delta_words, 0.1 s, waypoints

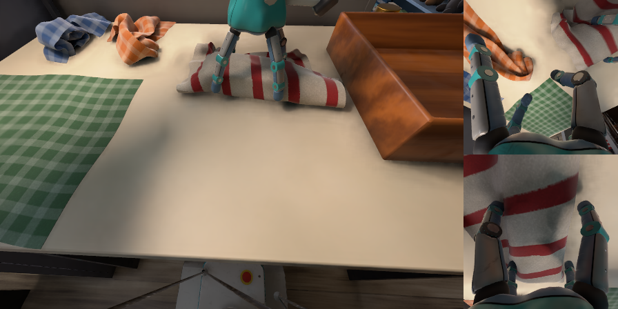R 35 184 311, 1 100 0, -84 0 -54, 126, tips 0 -73 123, 73 0 123, 0 73 123, -73 0 123. L -154 74 395, 1 100 0, 100 -1 -4, 45, tips 0 29 123, 92 0 112, 0 -29 123, -96 0 109. Base. Head 3 54. Camera 211, 0 81 58, 100 0 0

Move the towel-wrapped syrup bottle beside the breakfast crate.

R down 5t500500500i500500500m500499500r500500500 L right 0 tipaway 0 open 1t500501500i504500496m500500500r500500500 B499500500 E502499
